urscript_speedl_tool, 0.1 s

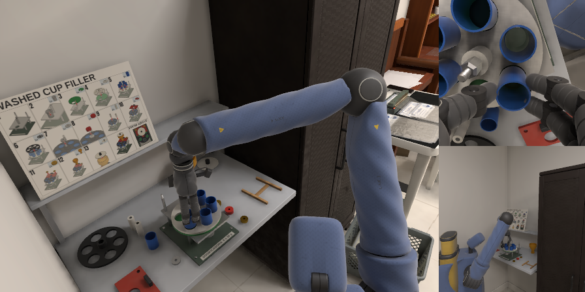R -168 686 685, -7 100 -3, 27 -1 -96, 30, tips 0 -27 176, 15 25 178, -15 25 178. Base. Camera 838, -5 54 84, 100 10 0

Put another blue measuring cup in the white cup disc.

speedl(in_tool([0.006, -0.006, 0.025, 0.00, 0.00, 0.00]), a=5)
rq_move(230)
set_thumb([0.000, 0.000, 0.000])
set_index([0.000, 0.000, 0.000])
set_middle([0.000, 0.000, 0.000])
set_base([0.000, 0.000, 0.00])
